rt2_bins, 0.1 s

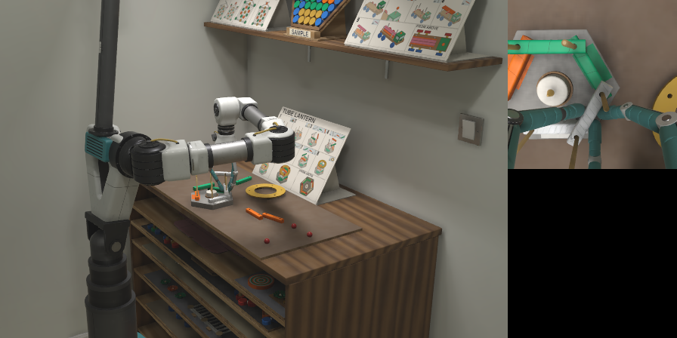R 489 0 60, 0 0 -100, 82 -57 0, 13, tips 0 -16 200, 10 8 198, -7 7 199. Base. Camera -832 -1754 863, 60 73 -32, 77 -64 0

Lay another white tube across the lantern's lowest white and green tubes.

0 128 128 128 128 128 128 255 128 128 128 128 128 128 128 128 128 128 128 128
